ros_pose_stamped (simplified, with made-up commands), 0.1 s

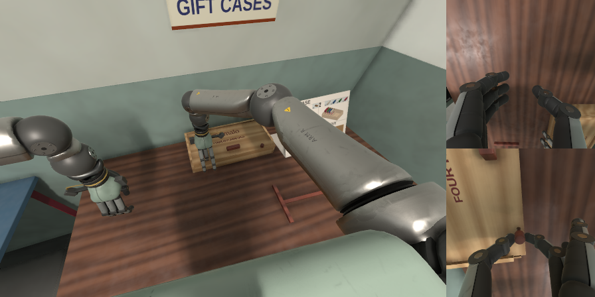R 616 -31 909, -7 -1 -100, -99 -9 7, 12, tips 0 -17 145, 23 89 140, 0 12 146, -23 81 144. L 408 265 1010, 0 -1 -100, 100 0 0, 39, tips 0 30 145, 23 -28 147, 0 -27 147, -23 -28 146. Base. Head -12 50. Camera 131 -14 1536, 63 -14 -77, -21 -98 0
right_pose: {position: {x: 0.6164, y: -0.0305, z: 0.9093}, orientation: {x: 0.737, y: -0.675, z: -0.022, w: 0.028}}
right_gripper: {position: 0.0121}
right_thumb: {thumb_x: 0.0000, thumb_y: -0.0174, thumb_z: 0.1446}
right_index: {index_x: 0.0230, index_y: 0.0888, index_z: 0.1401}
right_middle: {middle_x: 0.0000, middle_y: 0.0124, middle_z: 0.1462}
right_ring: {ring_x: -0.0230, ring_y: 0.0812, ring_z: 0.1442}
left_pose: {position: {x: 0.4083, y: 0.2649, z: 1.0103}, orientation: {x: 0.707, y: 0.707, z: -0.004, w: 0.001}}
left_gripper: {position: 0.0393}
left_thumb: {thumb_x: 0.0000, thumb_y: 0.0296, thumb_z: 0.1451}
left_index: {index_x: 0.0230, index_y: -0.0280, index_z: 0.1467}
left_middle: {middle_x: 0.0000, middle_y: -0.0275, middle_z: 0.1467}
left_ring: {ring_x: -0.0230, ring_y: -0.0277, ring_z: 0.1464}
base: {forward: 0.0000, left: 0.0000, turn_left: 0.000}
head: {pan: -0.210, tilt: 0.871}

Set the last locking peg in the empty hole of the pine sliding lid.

right_pose: {position: {x: 0.6165, y: -0.0311, z: 0.9075}, orientation: {x: 0.737, y: -0.675, z: -0.022, w: 0.027}}
right_gripper: {position: 0.0000}
right_thumb: {thumb_x: 0.0000, thumb_y: -0.0036, thumb_z: 0.1390}
right_index: {index_x: 0.0230, index_y: 0.0883, index_z: 0.1408}
right_middle: {middle_x: 0.0000, middle_y: -0.0070, middle_z: 0.1366}
right_ring: {ring_x: -0.0230, ring_y: 0.0811, ring_z: 0.1443}
left_pose: {position: {x: 0.4083, y: 0.2648, z: 1.0103}, orientation: {x: 0.708, y: 0.707, z: -0.004, w: 0.002}}
left_gripper: {position: 0.0396}
left_thumb: {thumb_x: 0.0000, thumb_y: 0.0298, thumb_z: 0.1450}
left_index: {index_x: 0.0230, index_y: -0.0277, index_z: 0.1469}
left_middle: {middle_x: 0.0000, middle_y: -0.0280, middle_z: 0.1464}
left_ring: {ring_x: -0.0230, ring_y: -0.0275, ring_z: 0.1464}
base: {forward: 0.0000, left: 0.0001, turn_left: 0.000}
